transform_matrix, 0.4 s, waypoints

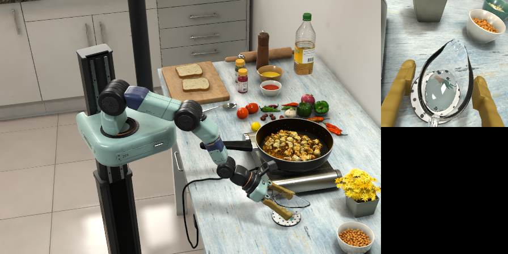R 395 391 52, 55 65 -53, 76 -65 0, 82. Camera 1400 -407 1173, -75 36 -55, 46 89 -4
matrix: 0.341 0.762 0.551 0.395 0.405 -0.648 0.645 0.391 0.848 0.003 -0.529 0.052; gripper: 0.082

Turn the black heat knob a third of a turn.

matrix: 0.342 0.762 0.550 0.382 0.407 -0.647 0.645 0.380 0.847 0.004 -0.531 0.104
